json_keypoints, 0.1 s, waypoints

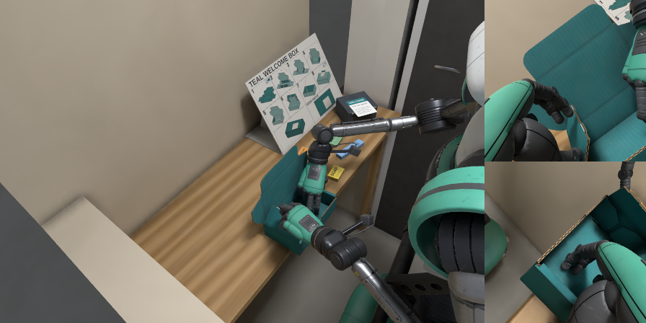R 384 -57 20, -1 -9 -100, -15 99 -8, 71, tips 15 4 124, 23 90 125, 6 92 124, -10 40 66, -22 39 60. L 379 111 116, 48 -22 -85, -82 24 -52, 39, tips 14 -21 124, 24 -74 125, 6 -74 125, -10 -40 66, -21 -39 60. Base. Camera 108 590 910, 47 -54 -70, -82 -55 -13
{"right": {"points": [385.5, -46.4, 139.7, 390.8, -101.7, 23.9, 377.0, -11.6, 16.4], "thumb": [15.1, 4.1, 124.4], "index": [23.4, 89.7, 125.2], "middle": [5.6, 91.6, 124.0], "ring": [-10.0, 40.3, 66.0], "little": [-21.5, 38.7, 59.5]}, "left": {"points": [321.7, 137.0, 218.1, 354.9, 117.6, 100.8, 402.9, 103.4, 131.3], "thumb": [13.8, -20.7, 124.4], "index": [23.8, -74.3, 125.3], "middle": [6.1, -74.3, 125.4], "ring": [-9.6, -40.4, 66.1], "little": [-21.4, -39.2, 59.8]}, "base": [0.0, 0.0, 0.000]}

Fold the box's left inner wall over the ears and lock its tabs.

{"right": {"points": [384.7, -48.9, 129.5, 388.5, -105.7, 14.6, 374.5, -16.8, 5.7], "index": [23.3, 89.0, 125.7], "middle": [6.8, 89.3, 126.0], "ring": [-10.2, 39.8, 66.2], "little": [-21.3, 38.6, 59.6]}, "left": {"points": [349.1, 113.3, 210.3, 355.5, 106.8, 87.0, 409.9, 91.5, 104.9], "thumb": [16.4, -20.7, 124.5], "index": [23.9, -73.9, 125.3], "middle": [6.1, -74.5, 125.4], "ring": [-10.4, -40.4, 66.0], "little": [-21.0, -39.0, 58.6]}, "base": [-0.1, -0.1, 0.001]}
